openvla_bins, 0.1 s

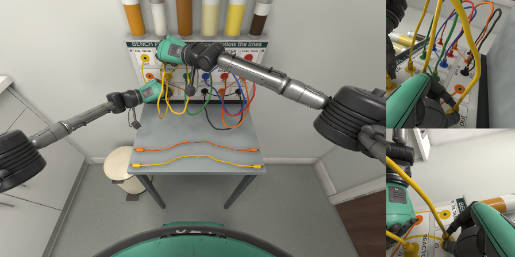R -100 -245 587, -25 -20 95, -91 -29 -30, 1, tips 13 35 125, 16 58 126, 7 45 63, -10 43 56, -22 42 51. L -107 -149 715, 41 -16 90, -82 37 44, 2, tips 14 -34 125, 17 -56 126, 7 -45 63, -10 -43 56, -22 -42 51. Base. Head 0 50. Camera 578, 0 -60 -80

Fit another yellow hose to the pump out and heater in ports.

128 127 129 128 128 128 0 128 131 126 129 125 126 128 128 128 128 128 128 128 128 128 128 127 129 128 128 128 0 128 127 128 128 129 127 128 128 128 128 128 128 128 128 128 128 128 128 128 128
